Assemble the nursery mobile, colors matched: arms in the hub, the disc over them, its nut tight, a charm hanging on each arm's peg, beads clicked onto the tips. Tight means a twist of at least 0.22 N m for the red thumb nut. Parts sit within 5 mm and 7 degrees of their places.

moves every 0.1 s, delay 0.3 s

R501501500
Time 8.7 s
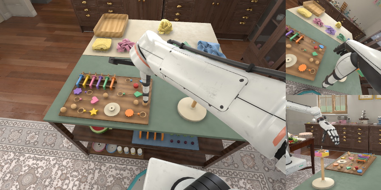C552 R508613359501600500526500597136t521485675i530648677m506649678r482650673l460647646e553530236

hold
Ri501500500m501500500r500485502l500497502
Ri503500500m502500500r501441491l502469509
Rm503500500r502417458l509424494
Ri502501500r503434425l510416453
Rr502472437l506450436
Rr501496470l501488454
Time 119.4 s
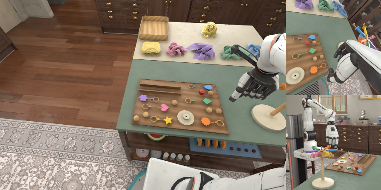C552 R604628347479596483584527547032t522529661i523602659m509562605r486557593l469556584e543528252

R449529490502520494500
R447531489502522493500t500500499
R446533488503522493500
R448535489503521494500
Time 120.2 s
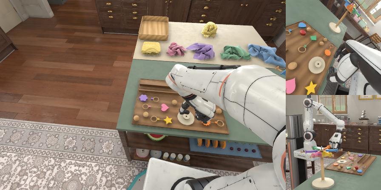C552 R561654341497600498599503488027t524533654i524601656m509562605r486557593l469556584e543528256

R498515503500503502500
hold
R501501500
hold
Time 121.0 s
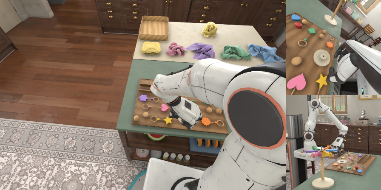C552 R553666342500600501597500474027t524533654i524601656m509562605r486557593l469556584e538531273

R503501499
R502501500
hold
hold
hold
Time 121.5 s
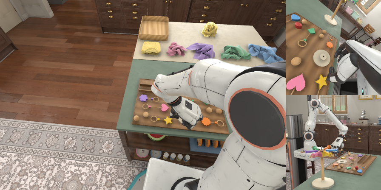C552 R554666342500600501597500474027t524533654i524601656m509562605r486557593l469556584e539531273

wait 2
R507506506
R514511514
R518514518
R517514517500501499500
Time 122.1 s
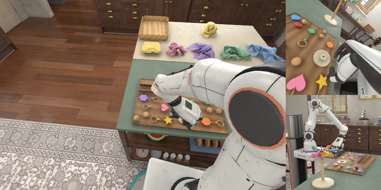C552 R554666342500600501597500474027t524533654i524601656m509562605r486557593l469556584e539531273

R513516512500501499500
R508518507
R504517502
R501514500
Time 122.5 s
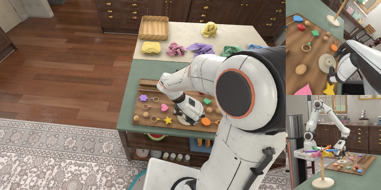C552 R561672349500600500596500473027t524533654i524601656m509562605r486557593l469556584e539533282

R501508499
hold
Ri499500501
hold
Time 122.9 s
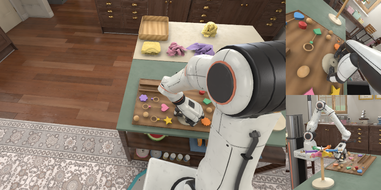C552 R563678351500600500596500473027t524533654i524600655m509562605r486557593l469556584e538536289

Rt500505500i500499501
Rt500507500i500496501
hold
Rt500499500i500496501
Ri500496501
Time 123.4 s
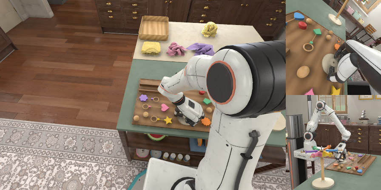C552 R563678351501600500596499473024t524535654i524599655m509562605r486557593l469556584e538536289

Ri500496501
Ri500496501
Ri500496501
Ri500496501
Ri500496501
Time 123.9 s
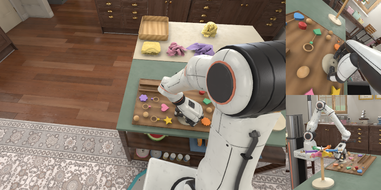C552 R563678351501600500596499473021t524535655i524594656m509562605r486557593l469556584e538536289

Ri500495500
hold
Rt500503500i500500501
Rt501509498i501497499m500500498r499500499l501500499
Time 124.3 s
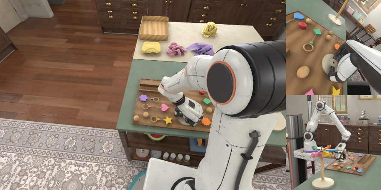C552 R563678351501600500596499473019t524535655i525590656m509562605r486557593l469556584e538536289

Rt501514496i501491496m500500495r499500496l501501496
Rt502517494i502487494r500500496
R500502499m500500495r500500496l501501496
Rt502516495i503486495m500500496r500501496l501501497
Rm500500496r500501496l501501497
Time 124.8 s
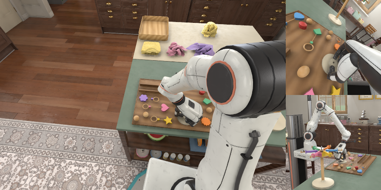C552 R563679351501600500596500473016t524538654i525588655m509562603r486557591l470556583e538536289

Rm500500496r500501496l500501497
Rm500500496r500501496l500501497
R500501499m500500496r500501496l500501497
R500494499m500501496l500501497
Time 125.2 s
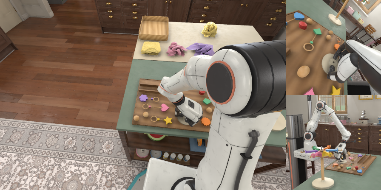C552 R563678351501600500596499473015t524538654i526588656m509562597r486558586l470558578e538536289

R501484499i501486494r499501497
R502471500m500502498r499502498
R505461500500499501500
R516457501499496501500
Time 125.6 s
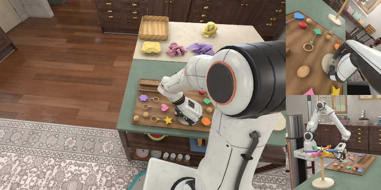C552 R563677351501600500596499473015t525539654i526588657m509562591r486559581l469559574e538536288

R527456502499494501500
R535458504499493501500
R540460505499492500500
R542464505499491500500
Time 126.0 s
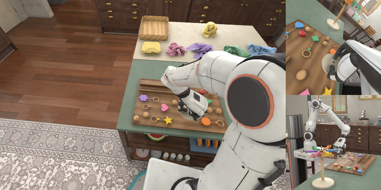C552 R566662351500600500597500476016t525539654i525588657m509564589r486560580l469559573e541531276

R543464505499490500500
R543464506499490499500
R544465506499490499500
R544465506499490499500
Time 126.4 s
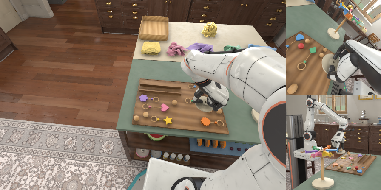C552 R580646353498600498599502486016t525539654i525588657m509564589r486560580l469559573e544529263

R544466506499491499500
R543466506500491499500
R544465505500490499500
R545466503500490498500
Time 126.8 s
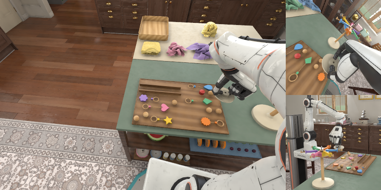C552 R601628355497600495600504503016t525539654i525588657m509564589r486560580l469559573e545528258

R546468502500491498500
R546470501501491498500t500514495i503485492r500501499
R548471499502491498500
R550476495502491498500
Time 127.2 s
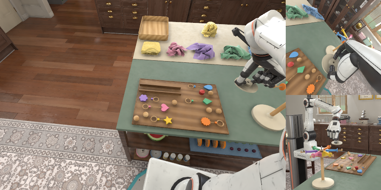C552 R620613357497600493598504518016t525539654i525588657m509564589r486560580l469559573e546528258

R552479494502491498500
R552483493502492499500
R554485492503492499500
R554489490503492499500
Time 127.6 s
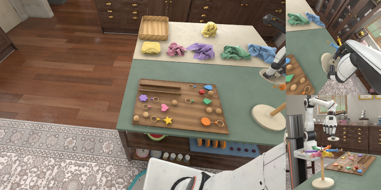C552 R641601356499600494595503532016t524539654i525588656m509564589r486561579l469559573e550529262

R554493490503492498500
R555498490503492498500
R554503490503493499500
R547509491503494499500
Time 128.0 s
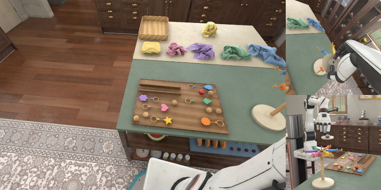C552 R664594353499600496590503544016t524539654i525588656m509564589r486561579l469559573e559531267

R538515493502495499500
R525517495502496499500
R512516498
R504510499
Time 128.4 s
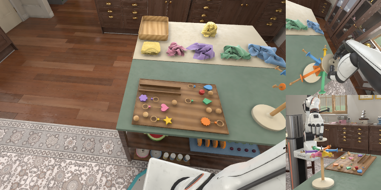C552 R686595348499600498584501554016t524539654i525588656m509564589r486561579l469559573e573536272

hold
hold
hold
hold
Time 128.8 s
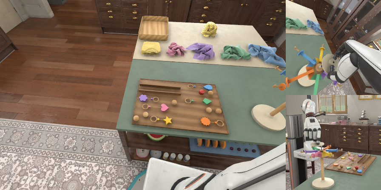C552 R694601347499600500582501557016t524539654i525588656m509564589r486561579l469559573e579539273

hold
R497500500
hold
hold
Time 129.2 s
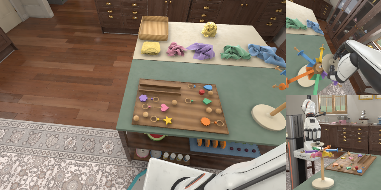C552 R694601347500600500582500557016t524539654i525588656m509564589r486561579l469559573e579538273

hold
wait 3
R486502502500500499500
R474504505500499498500
R472507505
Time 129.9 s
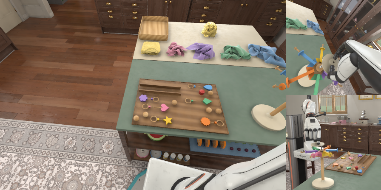C552 R694601347500600500582500557016t524539654i525588656m509564589r486561579l469559573e579538273

R479509503500500499500
R489509502
R497506501
R502506500
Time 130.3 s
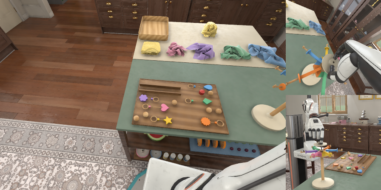C552 R685603349502600500582498557016t524539654i525588656m509564589r486561579l469559573e572535271

R502505500
R500505499
R499506499
hold
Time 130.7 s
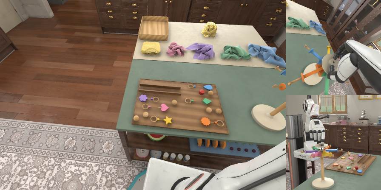C552 R684605350502600500582498557016t524539654i525588656m509564589r486561579l469559573e571535271

hold
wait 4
R499508499
R499515499
R499516499
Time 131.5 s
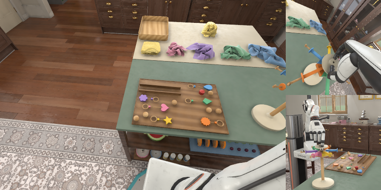C552 R684607350502600500582498557016t524539654i525588656m509564589r486561579l469559573e571535271

R499511499
hold
hold
hold
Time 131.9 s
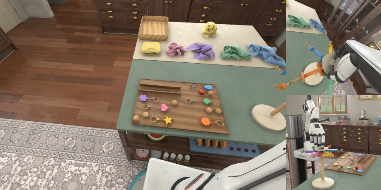C552 R684612350502600500582498557016t524539654i525588656m509564589r486561579l469559573e572535271

R499502499t500511497i502489494
Rt500504499i501496498
Rt500499500i500501500
Rt500498500
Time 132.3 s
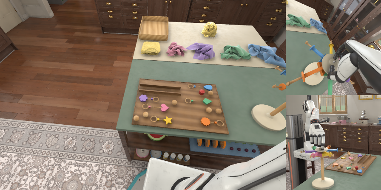C552 R684613350502600500582498557016t524539654i525588656m509564589r486561579l469559573e572535271

Rt500498500i500501500
Rt500498500i500502500
Rt499494501i499508500m500499502r500499502l500499502
R499501499t499490505i497514502m500499508l500500504
Rt499489508i497515503m500497511r500497508l501497507
Rt499491507i498511502m500499510r500498506l501499504
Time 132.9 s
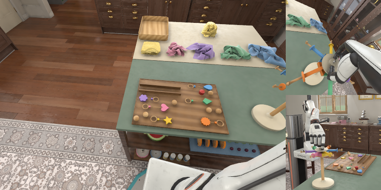C552 R684613350502600500582498557020t524536654i525591656m509564589r486561579l469559573e572535272

Rt499492506i500501501m500500507l501498506
Rt499492505i500496500m500501504r500500503l501498504
R498505499t499493504i501495500m500500503l501498504
R498497499t497493503r500500503l501500502
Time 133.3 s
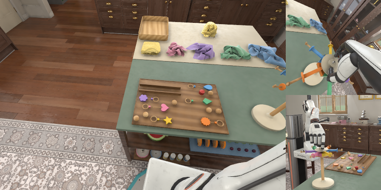C552 R685612350502600500582498557033t523530659i522607658m509561602r486558587l469557579e572535272

R498487499t496493502r500500503l500500502
R499473499r500500503
R499464499t502504497r500500503
R499468499t504507495
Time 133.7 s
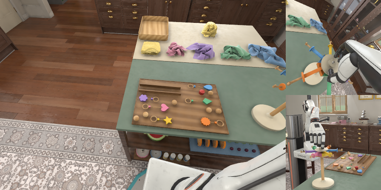C552 R684610350502600500582499557036t521525662i523602658m509562605r486558590l470555584e572535272

R499476499t504506495
R499488500
R499497500
hold
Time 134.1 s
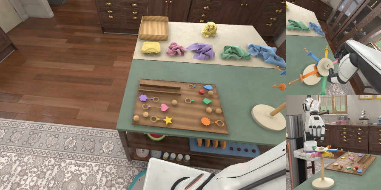C552 R684596350502600500582498557032t522529659i523602658m509562605r486557594l469555585e571534271

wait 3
Rt500500501i500502502m500500501
Rt501492509i500512512m499501516
Rt503477518i502529519m498513544
Rt499463517i505537514m499553564
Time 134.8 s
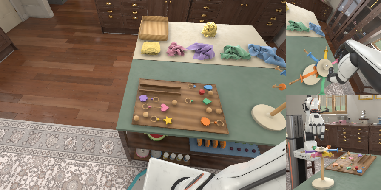C552 R684594350502600500582498557030t523530657i523602658m509562605r486558594l469555585e571535271

Rt500465507i509529504m501582550
Rt497480499i506510500m501568522
Rt498492498i505504499m502532502
Rm501510499
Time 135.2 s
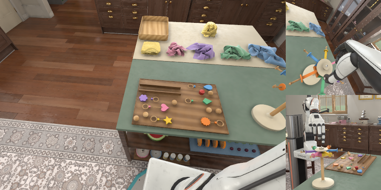C552 R684595350502600500582498557100t524498678i527641678m507596668r486558594l469555585e571535271

hold
hold
hold
hold
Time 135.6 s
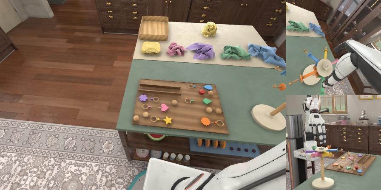C552 R684594350502600500582498557136t522484675i533648677m509648678r486558594l469555585e571535271

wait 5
R488494504499494500500t500509501i500493501m500496500
R475489510498488502500t500514501i500487501m500491500
R460495517498482503500t499515501i500485501m500488500
R451508522497477504500t499513500i500488500m500488500
R446516524496474504500t500514500i500488500m500488500
R444520525496473505500t500514500i500488500m500488500
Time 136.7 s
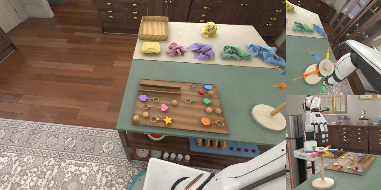C552 R679592352501600499577500564127t522493676i533640678m509644678r486558594l469555585e570534271

R445523524496474505500t500513500i500488500m500488500
R447525523496474505500t500511500i500488500m500488500
R447526523497474505500t500510500i500488500m500488500
R445528523497474505500t500509500i500488500m500488500
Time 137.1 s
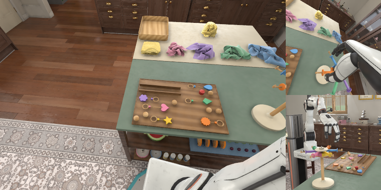C552 R657597363498600492548508588092t521512676i533623678m509628678r486558594l469555585e566533271

R446527521497474505500t500508500i500488500m500488500
R445527521497474505500t500508500i500495500m500488500
R446527521497474504500t500498500m500499500
R445526520498473504500t501505499i500496499m500498499r500500498l501501498
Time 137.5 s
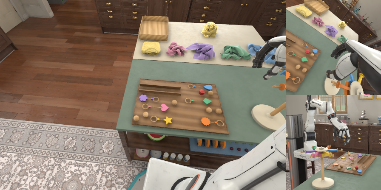C552 R634608373497599485510515598063t521525677i533607678m509612678r486558594l469555585e565534276

R444524519499473504500t500501500i500498500m500498500r500499500l501500500
R442523519500472505500t500504500m500496500
R442522519501472505500t500501500m500500501r500500501
R443520519502472504500t501511498i500495499m500496499r500501497l500501498
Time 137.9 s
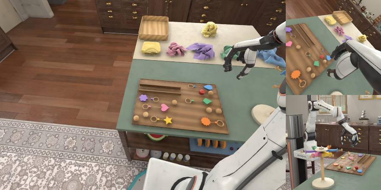C552 R611619382499598479470520593051t521530676i533600678m509604677r486558593l470555584e566537283

R441519518503473504500t500501500i501500500m500498500r499500500l500501500
R442518517504473504500t500503500i500498500m500497500r499500500l500500499
R447517516504475504500t499495501i500503500m500501500r500500502l500500501
R454516514503479504500m500501500
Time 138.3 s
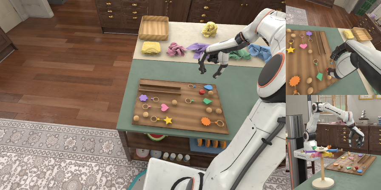C552 R590627390503598479437518575045t522534676i533599678m509601678r486557594l470555585e564541293

R464512510502483504500i500502500
R474509507502488503500
R487505503502494502500
R496502500
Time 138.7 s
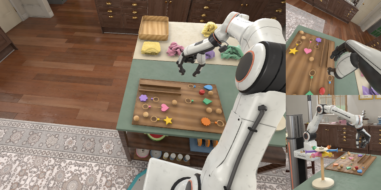C552 R564636399506599486410511543043t521535676i534599678m509599677r486557594l469556584e560546303

hold
hold
hold
hold
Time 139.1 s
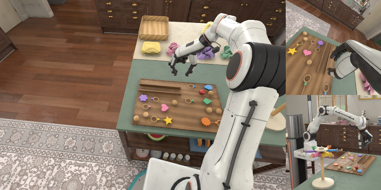C552 R557638402505599489405508532044t521534676i534599678m509599678r486557594l469556585e559548306

R501501499
R502501498
hold
hold
hold
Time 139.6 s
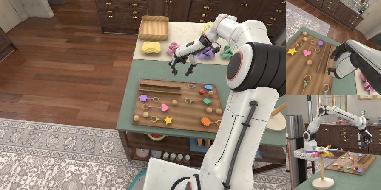C552 R557638402505599489406508532044t521534676i534599678m509599678r486557594l469556585e559548306

B500498500
B501490500
B503479500
R502500499500500500500 B505468501
B507458501
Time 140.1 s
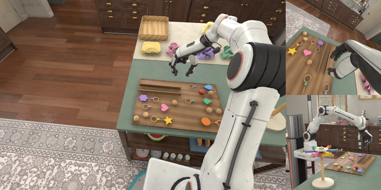C552 R557638402505599489406508532044t521534676i534599678m509599678r486557594l469556585e559548306

B508451500
B508444500
B509439501
B510436501
